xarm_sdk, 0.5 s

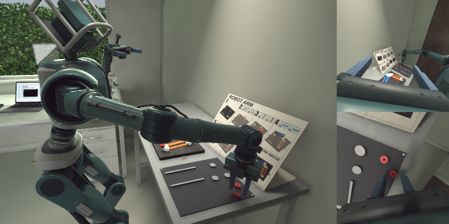R 569 -441 37, -1 0 -100, 58 -82 -1, 37. L 305 278 453, 59 -81 -7, -81 -58 -12, 110. Base. Camera 170 -864 523, 28 89 -36, 96 -29 2
right.set_servo_cartesian([569.2, -441.1, 37.2, -179.7, 0.2, 35.2])
right.set_gripper_position(287)
left.set_servo_cartesian([304.8, 277.5, 453.1, -120.7, -82.2, -113.5])
left.set_gripper_position(850)
base.move(0.0, 0.0, 0.0)

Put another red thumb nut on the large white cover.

right.set_servo_cartesian([569.9, -441.3, 16.9, -180.0, 0.0, 35.1])
left.set_servo_cartesian([304.9, 277.6, 453.1, -120.7, -82.2, -113.5])
base.move(0.0, -0.1, 0.0)
